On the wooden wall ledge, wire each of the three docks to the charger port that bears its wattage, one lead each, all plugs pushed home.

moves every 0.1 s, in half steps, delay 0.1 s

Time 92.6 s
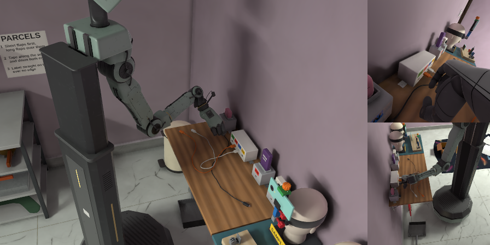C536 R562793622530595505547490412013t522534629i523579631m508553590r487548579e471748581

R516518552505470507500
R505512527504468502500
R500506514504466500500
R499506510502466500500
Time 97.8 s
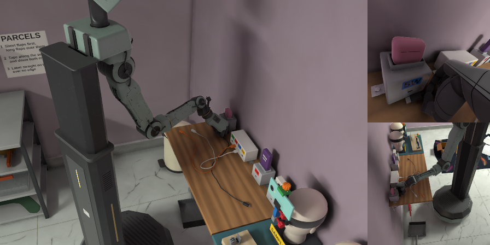C536 R567807637515596522585498448000t523544628i526561630m508552577r487549570e470750577

R450502480500504500500m500502499r500502499
R448502482500504500500r500502499
R457502487498504500500t499510495
R473502491
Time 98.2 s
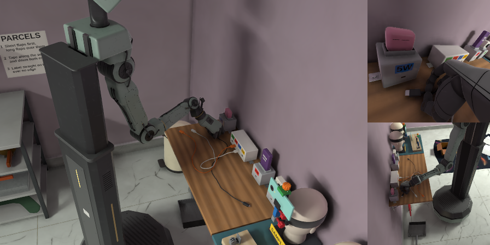C536 R557807634516596521584498446000t525544628i529560630m508554576r487552568e463753572

R488502497500502502500
hold
R500502500
hold
Rt499508496i499493495m500499501r500499501
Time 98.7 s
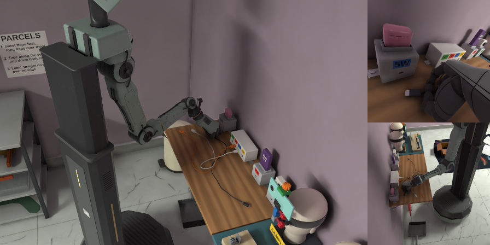C536 R555807633516597521583498445000t525545629i529561630m508554576r487552567e461753570

Rt498499500i497502498m500499506r500498505
Rt498490500i496515500m500497510r500499506
Rt498487501i494521500m500500508r500497509
Rt498485502i496518501m499500507r500498508
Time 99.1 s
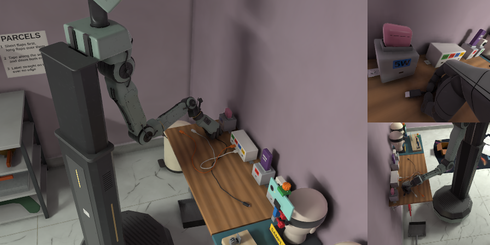C536 R555807633516597521583498445001t523541628i526569630m508552583r487550573e461753571

Rt499487503m499501505
Rt498491501i499502500
Rt499493500
hold
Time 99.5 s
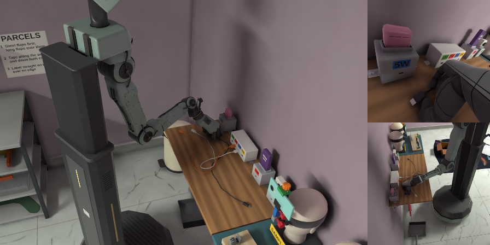C536 R555807633516597521583498445020t522528629i523582630m507553589r487548580e461753571

Rt499497501
Rt499499501
Rt499500501
Rt499501500
R500502502500490500500
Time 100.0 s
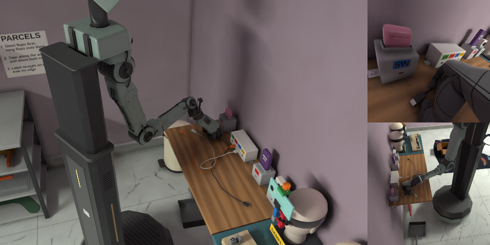C536 R555807633516597521583499445021t522527628i523582630m507553589r487548580e461753571

R499500508500476500500t500502500
R499500510500468498500
R499500512500464498500t500499501i500499500
R499500512500464498500t501502500i501496499m501500499r500500499
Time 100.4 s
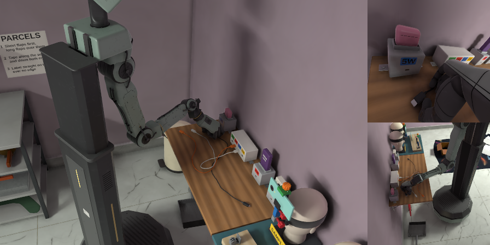C536 R555807635512597523591498458019t522529628i523582630m507553589r487548580e459754568

R500500514500464500500t501505499i501494498m501500496r500500496
R500502514500464500500t500501500i500501500m500500501r500500501
R500502514502464500500m500500502r500500502
R501502510502472500500t500498501
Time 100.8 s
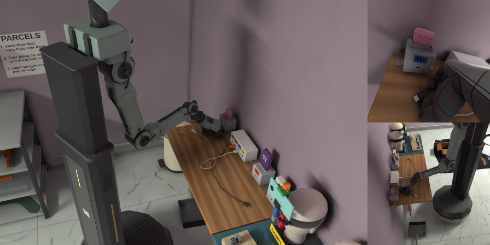C536 R554807638505597525599498485014t522533627i524578629m508553587r487548577e458755565

R500502504
Rt500498501
Rt500498501
Rt500498502
R496502504500494498500
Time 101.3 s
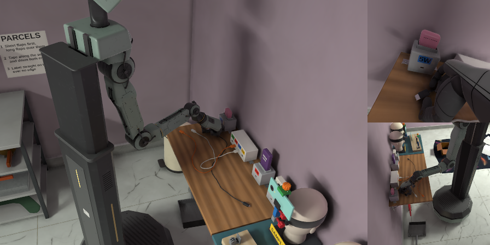C536 R554807639502597526600499498017t522531628i523582630m508553590r487548580e458755564

R491502507500484498500t500498502
R489502511500480500500
R488504513500480500500
R493504509500484500500
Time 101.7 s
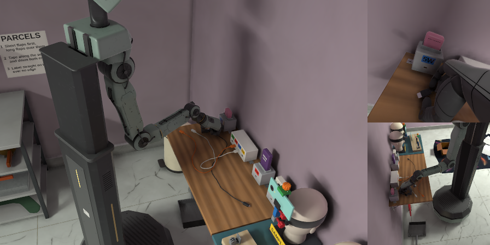C536 R553807640501597526600498506017t522531629i523582630m508553590r487548580e457755563

hold
hold
hold
Rt500502500i500497500
Rt500504500i500495500
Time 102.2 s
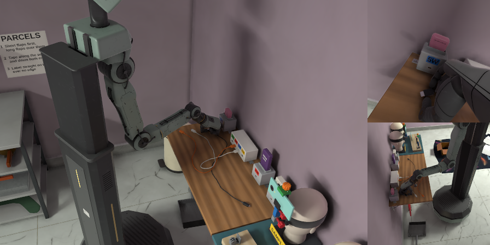C536 R552807641498597526599498515017t522531629i523582630m508553590r487548580e457755563

hold
R500504500t500504500
Rt500499500
Rt500502498i501496498m500500497r500500498
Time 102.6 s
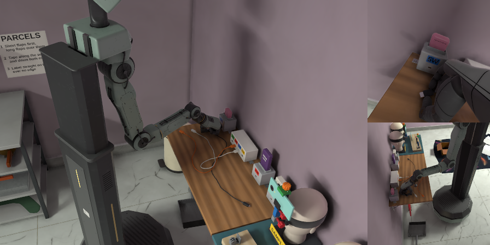C536 R551807641498596526599498515013t522534629i523578630m508553590r487548580e457755563

Rt500506497i501492497m500499496r500500496
Rt500508498i501492497
Rt500508498i501493498m500500496r500500496
Rt500504500i500497500m500500496r500500497
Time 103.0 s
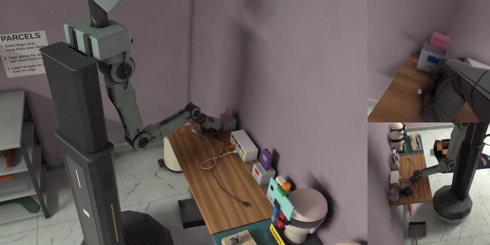C536 R552807641498597526599498515006t523538627i524572628m508552586r487548577e457755563

Rt500499501i500500501m500500496r500500497
Rt500498501i500501501m500500496r500501497
Rt499499500i500499500
R500502502m500501500r500501499
